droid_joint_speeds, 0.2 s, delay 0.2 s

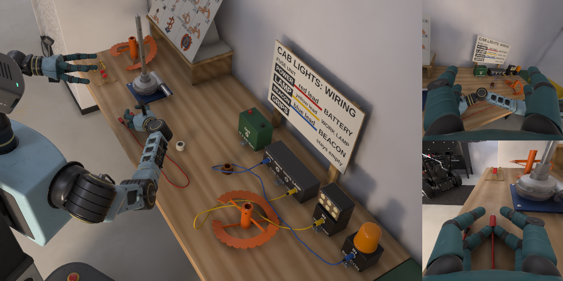R joints 36 -4 -27 54 77 -44 17, 615 104 28, 39 86 -32, 91 -41 0, 23, tips 19 -19 131, 19 20 131, -19 9 128, -19 -9 128. L joints 18 50 -2 141 -97 45 -77, 436 90 361, 53 -84 -7, -79 -53 31, 112, tips 19 66 131, 19 -66 131, -19 -66 131, -19 66 131. Torso joints 616. Base. Camera -326 -784 1180, 60 35 -72, 51 -86 1

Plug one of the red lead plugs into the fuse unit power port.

[0.00, 0.00, 0.00, 0.00, 0.00, 0.00, 0.00, 0.79, 0.000, 0.000, 0.000, 0.000, 0.000, 0.000, 0.000, 0.000, 0.000, 0.000, 0.000, 0.000, 0.00, 0.00, 0.00, 0.00, 0.00, 0.00, 0.00, 0.00, 0.000, 0.000, 0.000, 0.000, 0.000, 0.000, 0.000, 0.000, 0.000, 0.000, 0.000, 0.000, 0.000, 0.000, 0.000, 0.00]
